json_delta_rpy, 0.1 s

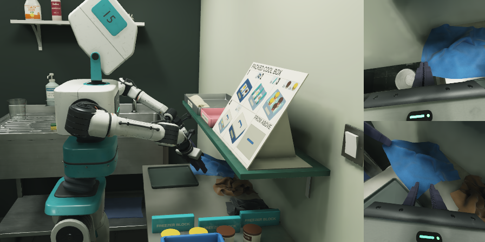R 530 244 31, 48 42 -77, 66 -75 1, 36. L 538 475 48, 57 2 -82, 4 -100 0, 2. Base. Camera 259 -1348 673, 10 97 -24, 99 -10 1

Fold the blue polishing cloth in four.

{"right": {"position": {"x": -0.7, "y": 0.5, "z": -3.6}}, "left": {"grip": 0.00}}
